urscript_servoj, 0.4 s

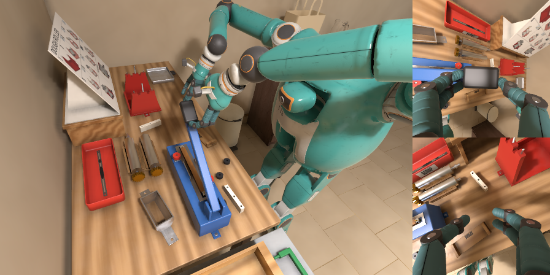R joints 63 91 -55 138 -118 74 3, 419 -311 161, 47 -9 -88, -38 -92 -11, 40, tips 0 -29 145, 12 28 146, -12 28 146. L joints 132 51 -111 108 -77 26 -2, 499 -43 290, 37 -54 -76, -1 -82 58, 59, tips 0 37 145, 12 -39 146, -12 -39 146. Torso joints 474. Base. Camera 696 432 654, -34 -66 -67, -91 41 7
servoj([1.0963, 1.5891, -0.9606, 2.4023, -2.0678, 1.3002, 0.0580]) # right
rq_move(175) # right
set_thumb([0.000, -0.029, 0.145]) # right
set_index([0.012, 0.028, 0.146]) # right
set_middle([-0.012, 0.028, 0.146]) # right
servoj([2.3121, 0.8951, -1.9393, 1.8827, -1.3461, 0.4557, -0.0307]) # left
rq_move(136) # left
set_thumb([0.000, 0.037, 0.145]) # left
set_index([0.012, -0.039, 0.146]) # left
set_middle([-0.012, -0.039, 0.146]) # left
set_torso([0.474])
set_base([0.000, 0.000, 0.0000])

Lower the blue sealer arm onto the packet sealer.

servoj([1.0979, 1.5917, -0.9584, 2.4034, -2.0657, 1.2988, 0.0576]) # right
set_thumb([0.000, -0.028, 0.145]) # right
set_index([0.012, 0.029, 0.147]) # right
set_middle([-0.012, 0.029, 0.146]) # right
servoj([2.3452, 0.5407, -2.0073, 1.6899, -1.3641, 0.6241, 0.0531]) # left
rq_move(166) # left
set_thumb([0.000, 0.014, 0.139]) # left
set_index([0.012, -0.022, 0.144]) # left
set_middle([-0.012, -0.019, 0.143]) # left
set_base([0.000, 0.000, -0.0002])
